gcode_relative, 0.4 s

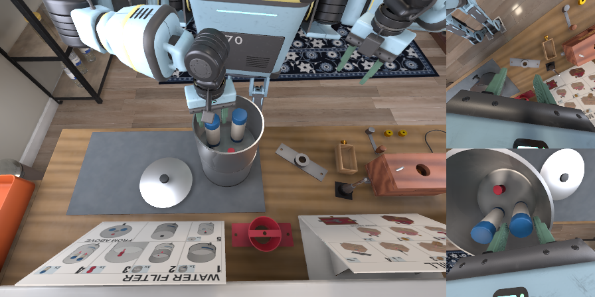R 437 -57 281, 0 0 -100, 35 -94 0, 53. L 295 295 366, 0 0 -100, 61 79 0, 56. Base. Camera 754 14 750, -45 -6 -89, -13 99 0

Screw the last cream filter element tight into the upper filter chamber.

T1 G91 G1 X0.0 Y0.1 Z-0.3 A0.0 B0.1 C0.3 S12.5
